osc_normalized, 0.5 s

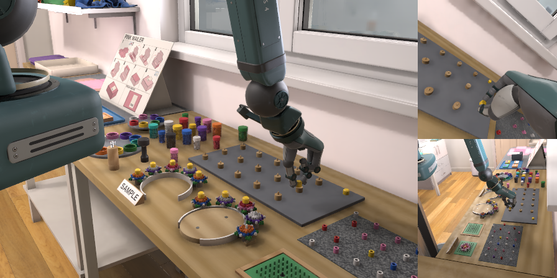R 576 -169 821, 5 9 -99, 88 -47 1, 3, tips 15 34 124, 16 60 125, 6 44 69. Camera -199 -489 1207, 77 55 -34, 58 -82 -1

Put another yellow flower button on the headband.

[-0.575, 0.212, -0.036, 0.012, 0.001, -0.015, 1.00, 0.000, 0.000, 0.000, 0.000, 0.000, 0.000, 0.000, 0.000, 0.000]
